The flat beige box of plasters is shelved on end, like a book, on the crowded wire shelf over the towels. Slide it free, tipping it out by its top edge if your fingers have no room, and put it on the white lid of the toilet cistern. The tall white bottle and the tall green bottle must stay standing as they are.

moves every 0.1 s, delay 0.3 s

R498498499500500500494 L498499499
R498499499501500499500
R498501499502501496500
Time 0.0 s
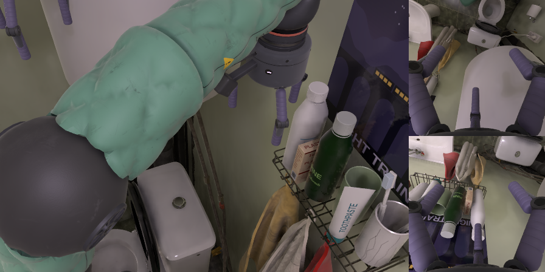C547 R526609361500600500408500539102e473558291 L434587382500600500408500539102e356554354

R499504499505503492500
R499507499508505487500
R500511498510506483500
R501513498511507481500
R502515499511507480500
R502516499512508480500
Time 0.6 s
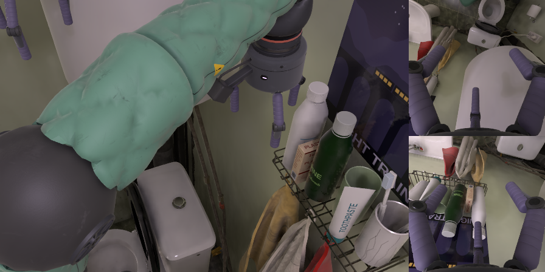C547 R526611361507600504409505542096e470557287 L435587382500600500408500539102e357554354

R503518499512508479500
R503520499512507479500
R503523500512507479500
R504528500511507480500
R505534501511507481500
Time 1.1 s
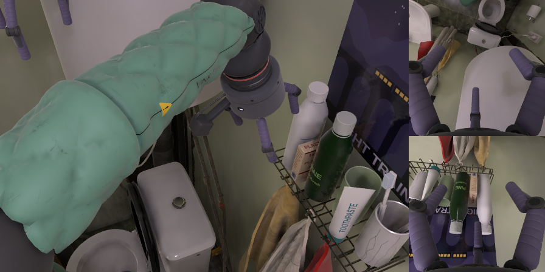C547 R528618360535592516418522553096e462557275 L434587382500600500408500539102e357554354

R507541502510506483500
R506540502508504488500
R505533502
R502520501502500497500
R501510500
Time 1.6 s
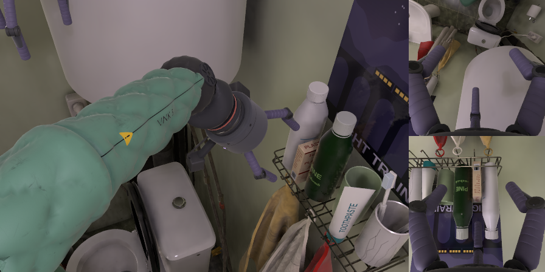C547 R531633361562574524433535566096e460558271 L434587382500600500408500539102e357554354

R499503499500500499500
hold
hold
hold
R503498501
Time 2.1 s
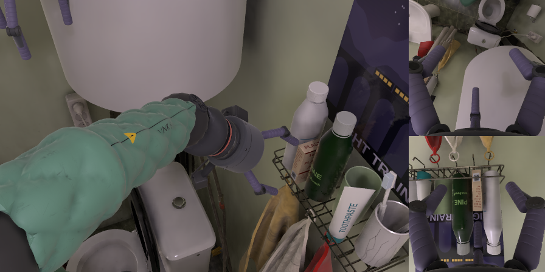C547 R532640362565571526435535567096e461557274 L434587382500600500408500539102e357554354

R509498503
R516499507
R522501509
R525503511
R526506510
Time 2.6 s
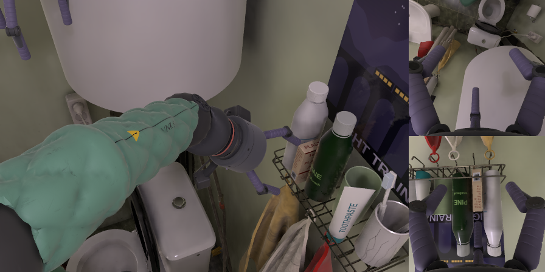C547 R535640362566571526435535567096e462557276 L434587382500600500408500539102e357554354

R522509509
R516511506
R509510504
R503508501500500499490
R498504499
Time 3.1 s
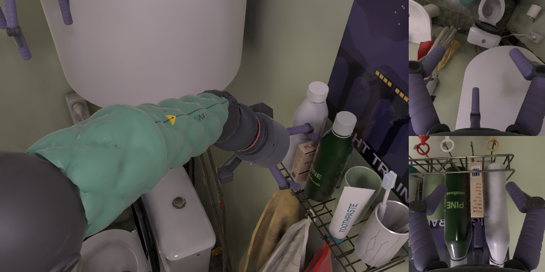C547 R544643366565571526435535567096e467557282 L435587382500600500408500539102e357554354

R494503498500500500479
R490502496500500499500
R486502495501500499471
R484504494500500499500
R484508494500500499482
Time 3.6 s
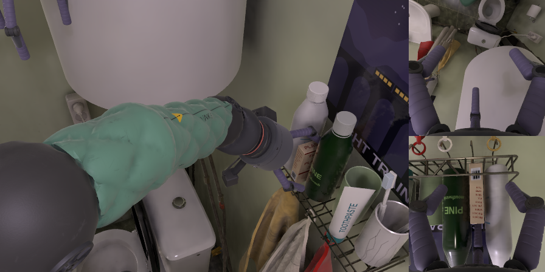C547 R546644367567569527436536568086e468558284 L434587382500600500408500539102e357554354

R489508496499500499500
R492510498499500500482
R495510499499500500500
R496510499499500500483
R497509499500499500500
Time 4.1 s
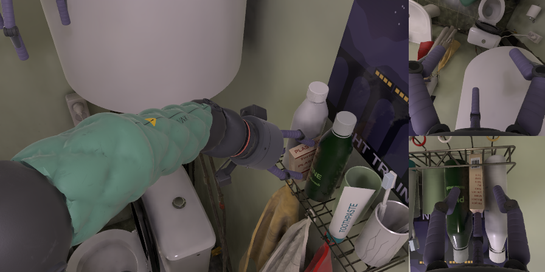C547 R543640366573562529439539569058e466557281 L434587382500600500408500539102e357554354

R497510499499499500483
R497509499499499500500
R497509499499500500485
R498509499500500500500
R498507500500500500486
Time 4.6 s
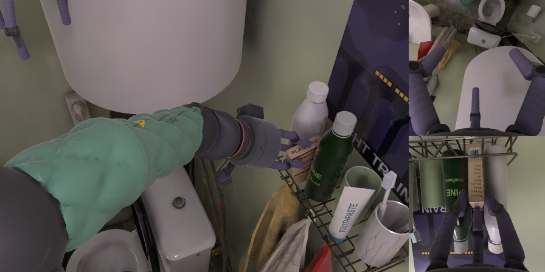C547 R543637366578555531443542571030e465558280 L434587382500600500408500539102e357554354

R498506500500500499500
R499504500500500499500
R499504500500499499500
hold
hold
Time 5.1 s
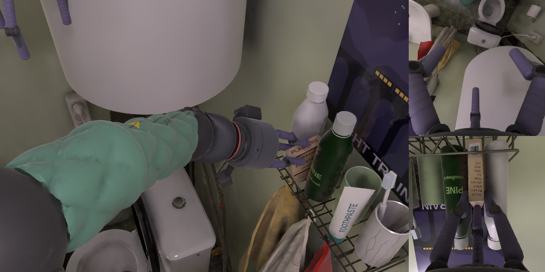C547 R543637366580551531445543571026e465558280 L434587382500600500408500539102e357554354

hold
hold
R497497499500500501500
R496488499500500500500
R495476498
R493465497
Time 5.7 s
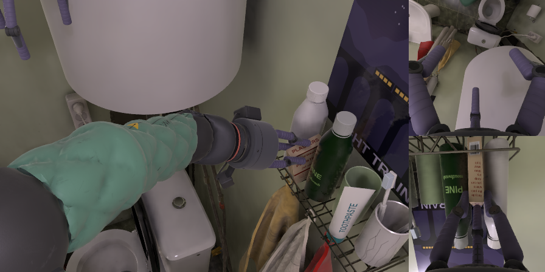C547 R544637366581550532445544571025e465558280 L434587382500600500408500539102e357554354

R487462494
R481464492
R472473489
R465483486
R456492482
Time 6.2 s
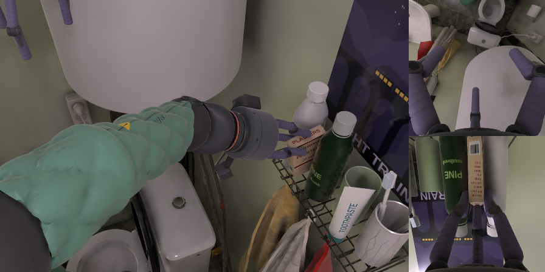C547 R541627365581550532445543571025e460558272 L434587382500600500408500539102e357554354

R450498480
R446508479e497521465
R445520480499499501500e500525470
R453539486499497502500e500522484
R464555493498495502500e499513502
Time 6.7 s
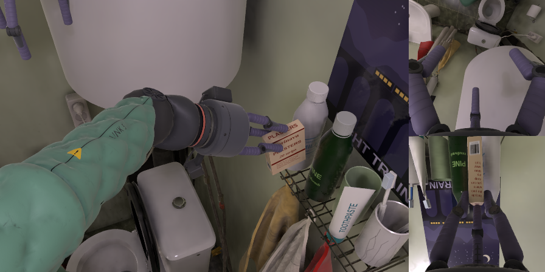C547 R526622359581550532445543571025e457562258 L434587382500600500408500539102e357554354

R475566499498495502500e500502520
R482570503498494502500e500498532
R485572505498494503500
R488573505498494503500
R490573505499494503500
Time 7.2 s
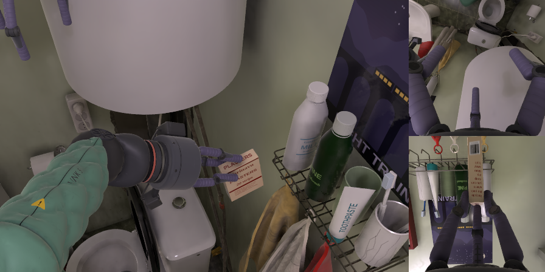C547 R511637355579551534442544568025e457568257 L434587382500600500408500539102e357554354

R492573506499493503500
R492573508499493503500
R492572510498493503500
R491572513498493503500
R491571515498494503500
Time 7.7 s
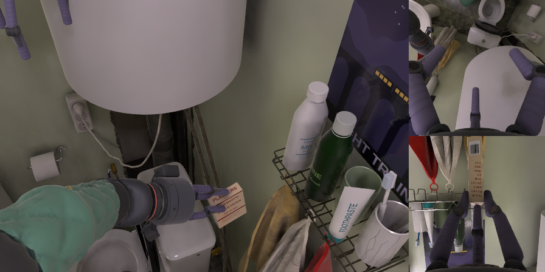C547 R507670358573555540434543562025e461570281 L434587382500600500408500539102e357554354

R490570518499493503500
R489569521499493503500
R487567525498493503500e526552554
R485565530498493503500e522554553
R483561535498493503500e517553552
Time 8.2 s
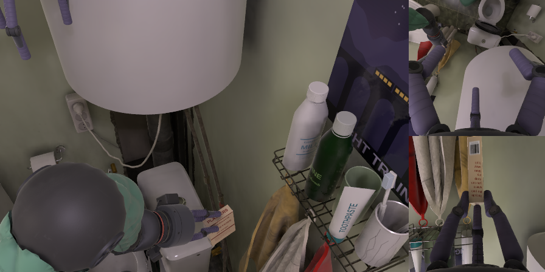C547 R505697364568559544428542555025e470582300 L434587382500600500408500539102e357554354

R481558540498493503500
R478552546499493503500
R476548550499493503500
R475544554499493503500
R476544554498493503500
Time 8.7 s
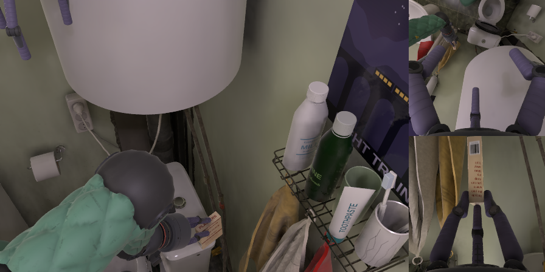C547 R500724376561563548422540547025e478603322 L434587382500600500408500539102e357554354

R477546552498493502500
R479550549499494502500
R481555543499495502500
R484559536499496502500
R487558527500496501500
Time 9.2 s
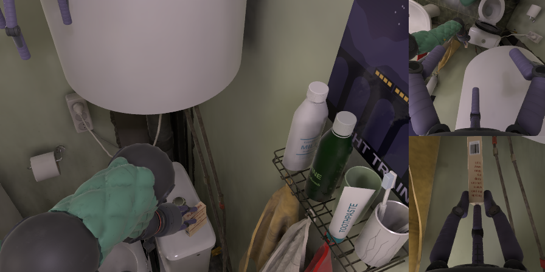C547 R490746399554567552416538538025e475626344 L434587382500600500408500539102e357554354

R491554518500497501500
R495542510
R498529504
R499515502
hold
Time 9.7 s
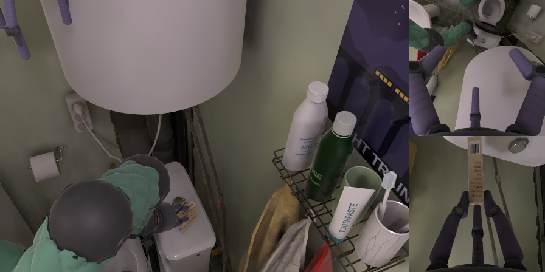C547 R485769411550569553413537534025e472648353 L434587382500600500408500539102e357554354

R499501500
hold
hold
hold
hold
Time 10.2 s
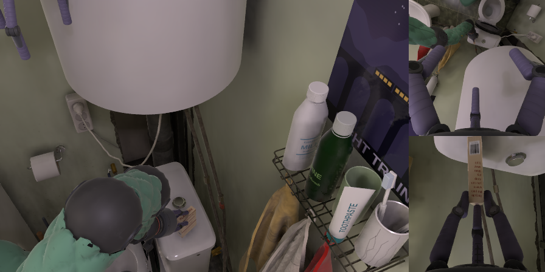C547 R484775412549569554413536533025e472652353 L434587382500600500408500539102e357554354

hold
R499497499
R499496499
hold
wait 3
R499500499
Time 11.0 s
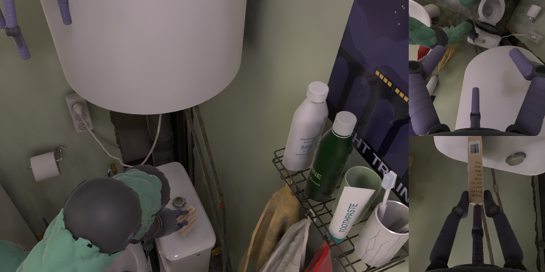C547 R484775412549569554413536533025e472652353 L434587382500600500408500539102e357554354

R499502499
R499504499
R500505500
R500506500
R500506500
R499506499
R499505499
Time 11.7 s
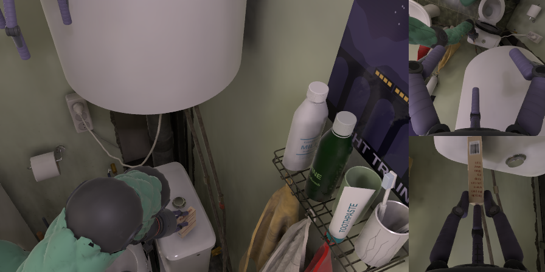C547 R484777412549569554413537533025e472654353 L434587382500600500408500539102e357554354

R499506499
R500506499
R500506499
R499506499
R499506499
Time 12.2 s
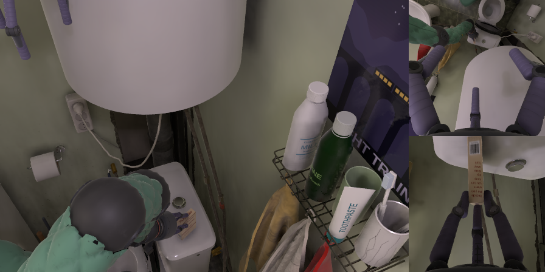C547 R484780412549569554413537533025e472656354 L434587382500600500408500539102e357554354

R499505500
R499498499
hold
hold
hold
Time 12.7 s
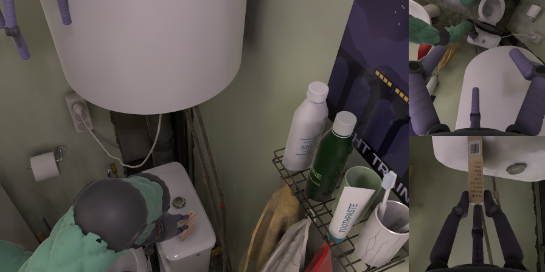C547 R484782412549568554413537533025e472658354 L434587382500600500408500539102e357554354

hold
hold
R499498499500500500524
hold
hold
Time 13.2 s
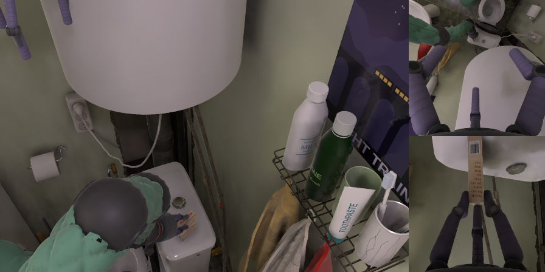C547 R484782412549568554413537533025e472658354 L434587382500600500408500539102e357554354

hold
hold
hold
hold
R498495498
